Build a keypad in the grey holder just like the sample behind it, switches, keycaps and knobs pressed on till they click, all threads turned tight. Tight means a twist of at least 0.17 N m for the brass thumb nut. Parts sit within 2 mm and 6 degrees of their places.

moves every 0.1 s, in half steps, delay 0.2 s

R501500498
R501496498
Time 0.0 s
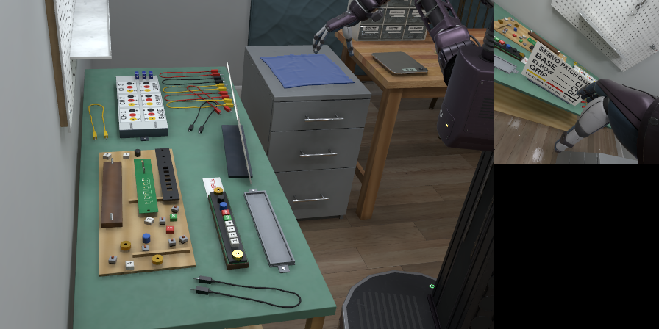C534 R571646619500600500400500507081t513490603i518589604m503590605r489590602l476588586e638606670

R501488498e502490501
R501474498e500476500
R499462496e499462502
R501452496e500456500
R501444498e503452499
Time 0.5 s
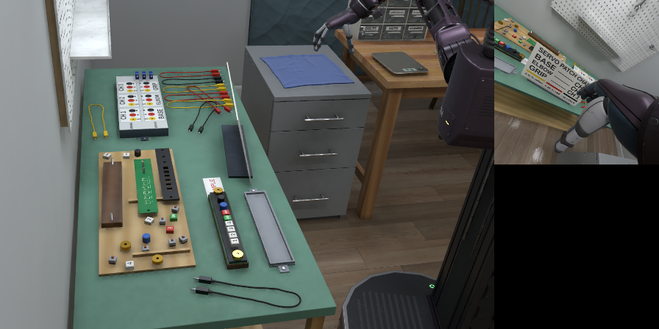C534 R571643619500600500400500507081t513490603i518589604m503590605r489590602l476588586e638604669

R501444498e502454501
R499448497e500454500
R499452497e500456500
R501456498e502458501
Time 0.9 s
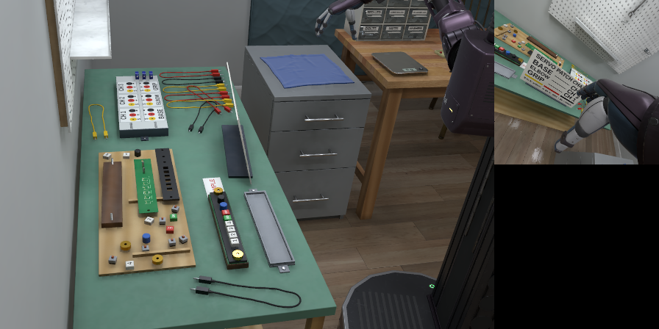C534 R571633619500600500400500507081t513490603i518589604m503590605r489590602l476588586e638594669

R501458498e501460503
R501456498e501458503
R501456498e502456501
R501456498e502456501
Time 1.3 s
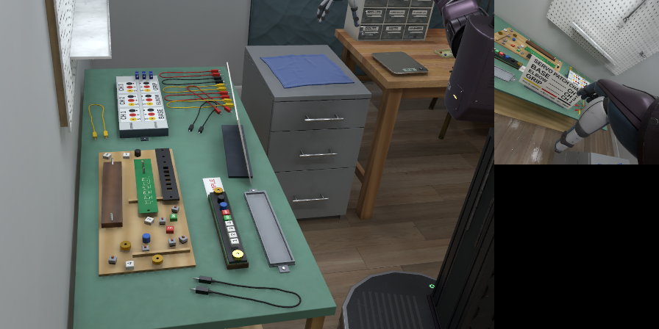C534 R571623619500600500400500507081t513490603i518589604m503590605r489590602l476588586e638585669

R501454496e500458500
R499456497e499460502
R499458497e499458502
R501454498e502456501
